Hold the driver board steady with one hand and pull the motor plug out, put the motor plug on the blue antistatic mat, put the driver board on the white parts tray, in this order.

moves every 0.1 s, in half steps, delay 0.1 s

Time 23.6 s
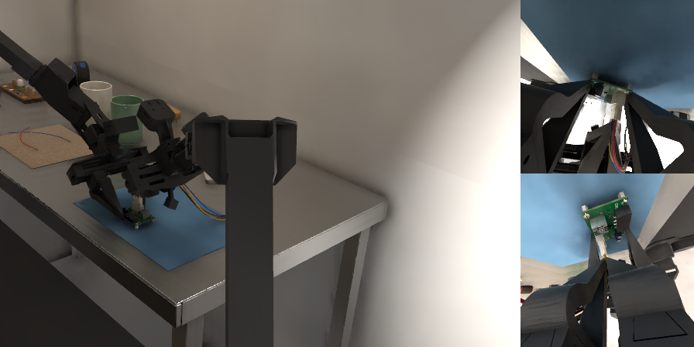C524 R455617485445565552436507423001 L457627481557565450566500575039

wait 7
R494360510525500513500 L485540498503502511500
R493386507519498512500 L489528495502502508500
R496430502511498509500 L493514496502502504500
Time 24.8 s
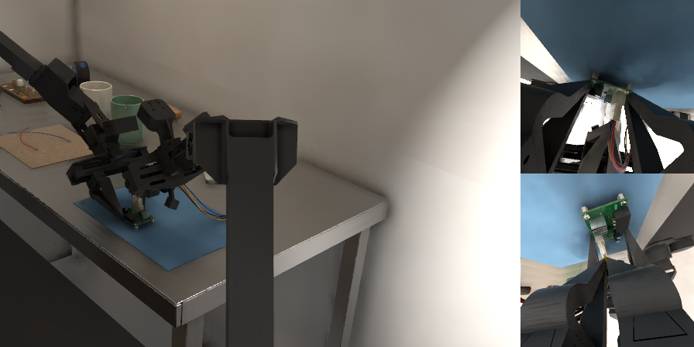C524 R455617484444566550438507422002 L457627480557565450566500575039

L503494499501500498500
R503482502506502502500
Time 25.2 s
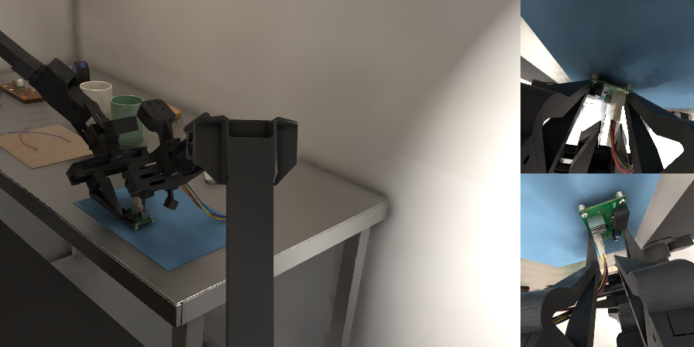C524 R455617484443565551438506422020 L457627480557565450566500575039

R506474502512508500500
R503470502
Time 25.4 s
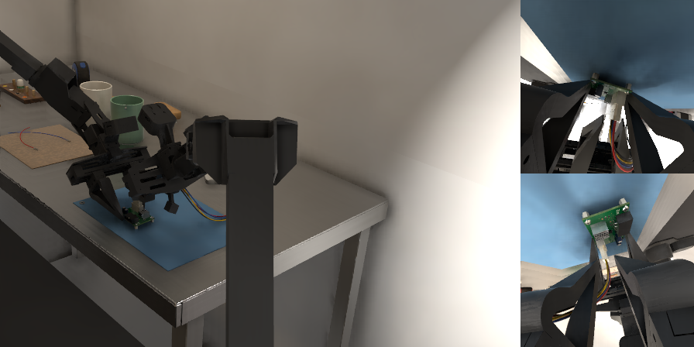C524 R455619484444565552436507423020 L457627480557565450566499575039

R502466501
R499460502
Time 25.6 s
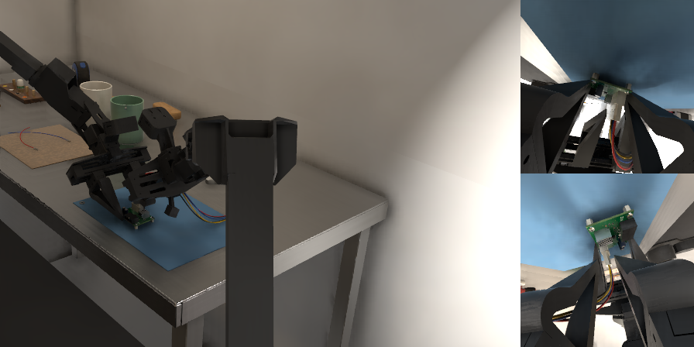C524 R456621484446565553435508424020 L457627480557565450566499575039

R499458502511502502500
hold
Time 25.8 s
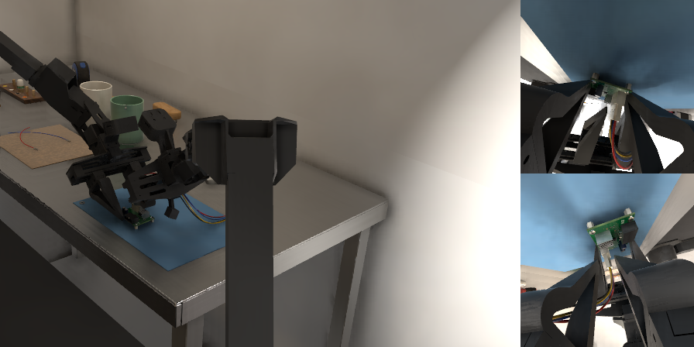C524 R456621484446565553435508424020 L457627480557565450566499575039

hold
hold
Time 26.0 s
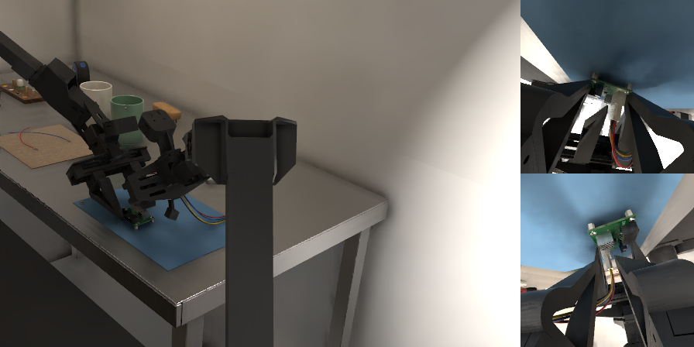C524 R456621484446565554435508425020 L457627480557565450566499575039

hold
R496450502
R494450501511500502497
R493450500512500500500
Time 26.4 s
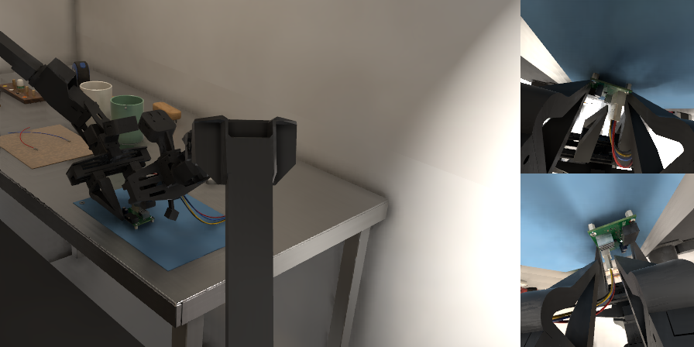C524 R456621484446565554435508425020 L457627480557565450566499575039

R492450502513502499500
R492450502514502497500
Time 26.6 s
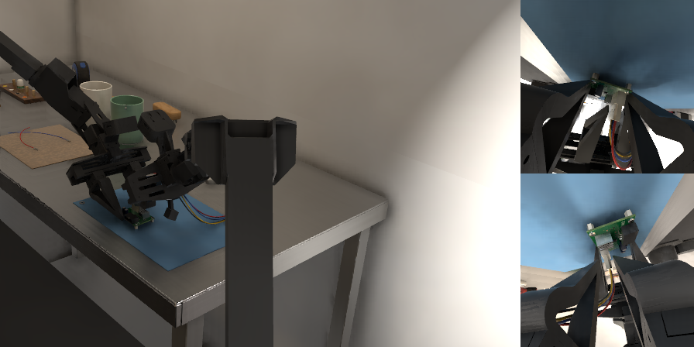C524 R456621484446565554435509425017 L457627480557565450566499575039

R492448502514502497500
R492448502515502498500
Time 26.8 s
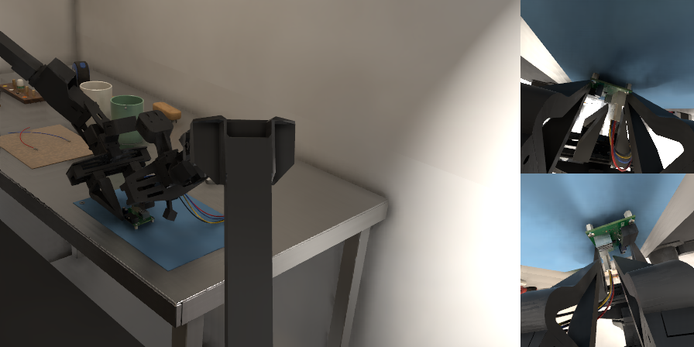C524 R456622484448565555435510425016 L457627480557565450566499575039

R493448503
hold
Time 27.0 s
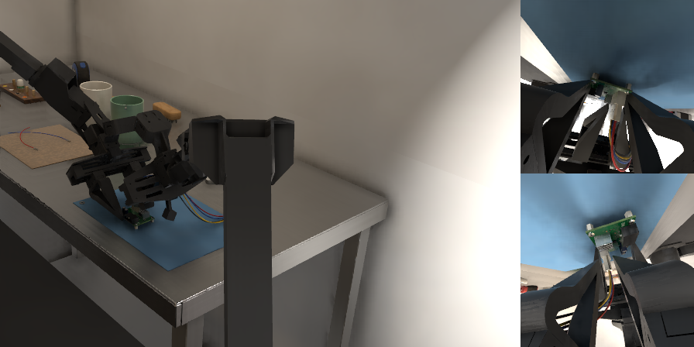C524 R456622484449565556434512426016 L457627480557565450566499575039

hold
hold
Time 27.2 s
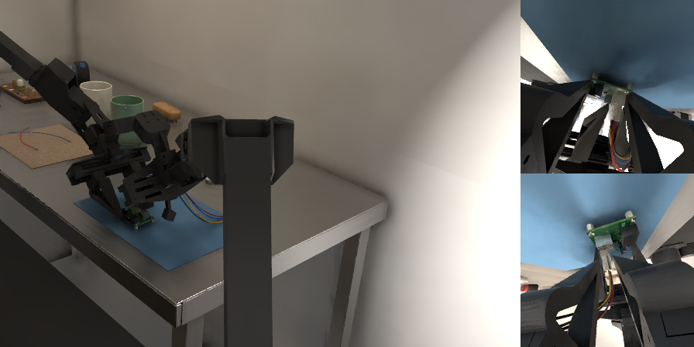C524 R456622484449565556434513426016 L457627480557565450566499575039

R493448503511500502484
hold
L501494498
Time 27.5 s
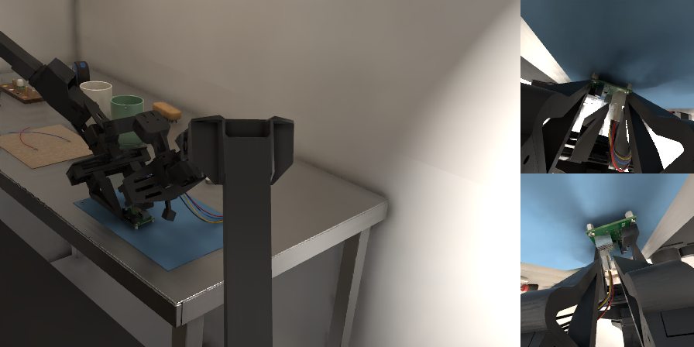C524 R455621484449565557434513426008 L457627481557565450566499575039

hold
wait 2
R493448503510500504510
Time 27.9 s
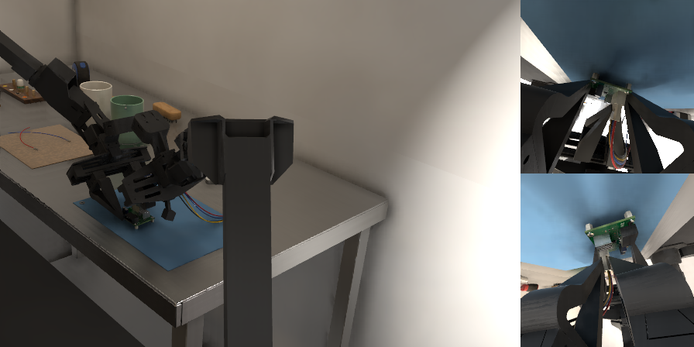C524 R455621484450565557434514426007 L457627481557565450566499575039

R493448503510500504505
hold
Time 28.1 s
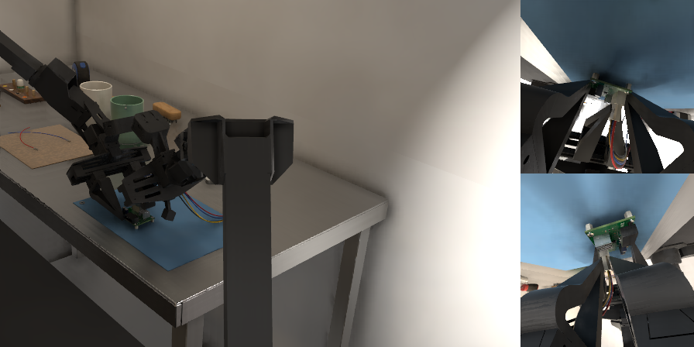C524 R455621484450565557434514426017 L457627481557565450566499575039

hold
R496446507
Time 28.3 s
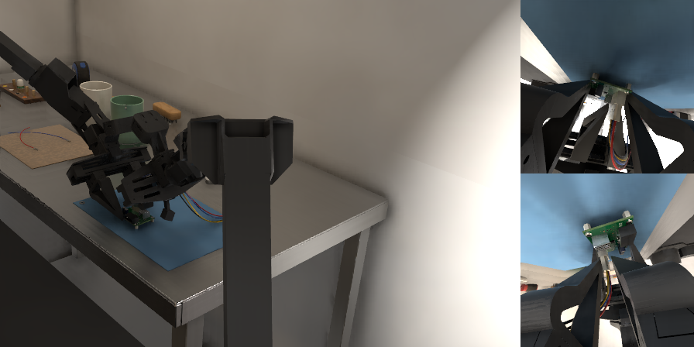C524 R455621484449565556434513426012 L457627481557565450566499575039

R495444511
R493446515510498504500
R490452515
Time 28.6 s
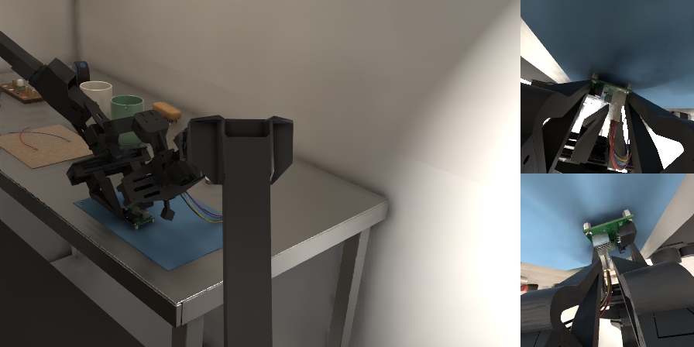C524 R455621484450565557434513426012 L457627481557565450566499575039

R491462514
R493472512506500502500
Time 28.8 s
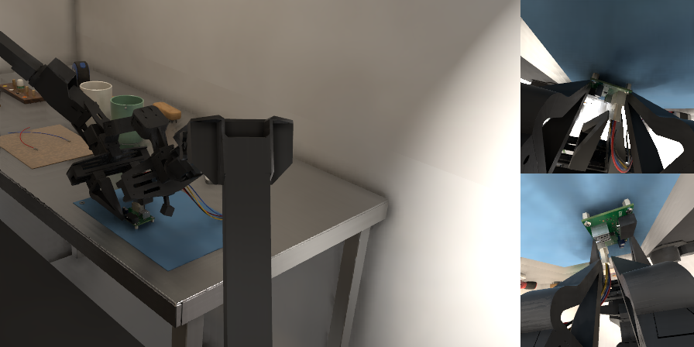C524 R455619485449564557435514426012 L457627481557565450566499575039

R492476509
hold
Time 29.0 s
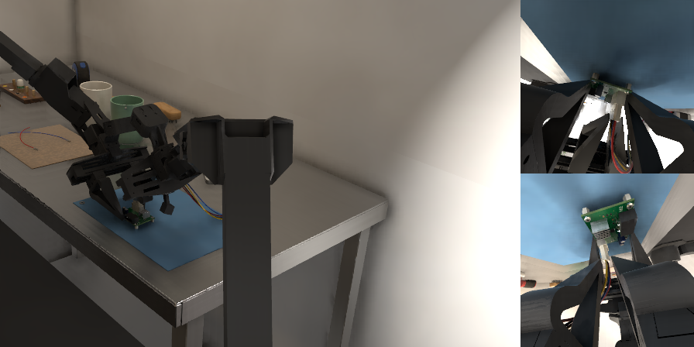C524 R454619485449564557435514426012 L457627481557565450566499575039

R495480508
hold
R496478510506500502488
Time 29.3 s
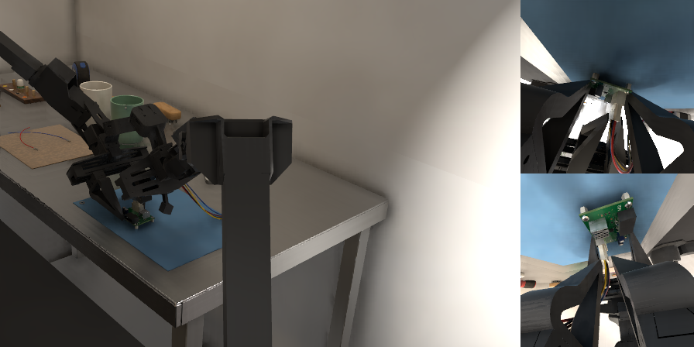C524 R454619485449564557435514426012 L457627481557565450566499575039

hold
R497478508
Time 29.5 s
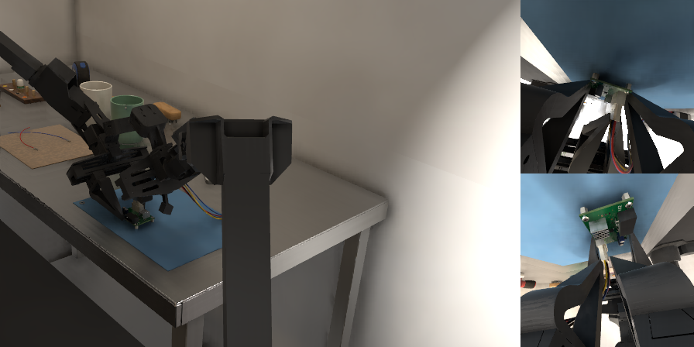C524 R454619485449564557435514426005 L457627481557565450566499575039

hold
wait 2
R497478508506500502510
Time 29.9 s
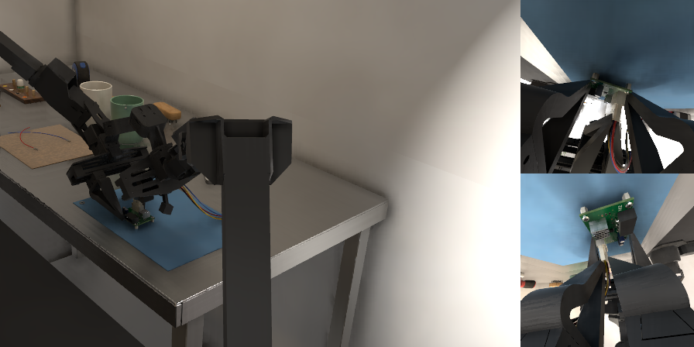C524 R454619485449564557435514425005 L457627481557565450566499575039

R497478508506500502508
hold
